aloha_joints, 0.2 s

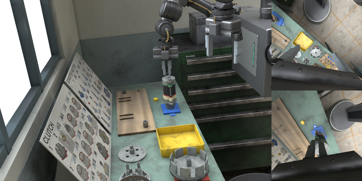R joints 125 20 -112 117 -67 25 110, 452 -137 976, 0 0 -100, -97 23 0, 12. L joints 162 41 -113 130 -78 58 -157, 320 271 1160, 0 0 -100, -47 88 0, 110. Torso joints 636. Base. Camera 638 1266 1490, -2 -92 -39, -99 6 -10
[2.834, 0.709, -1.966, 2.265, -1.354, 1.013, -2.747, 1.00, 2.187, 0.341, -1.949, 2.043, -1.166, 0.442, 1.918, 0.11, 0.636, 0.000, 0.000, 0.000]

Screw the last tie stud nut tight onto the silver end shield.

[2.833, 0.709, -1.966, 2.265, -1.353, 1.012, -2.746, 1.00, 2.170, 0.345, -1.925, 2.040, -1.193, 0.438, 2.472, 0.07, 0.637, 0.000, 0.000, 0.000]
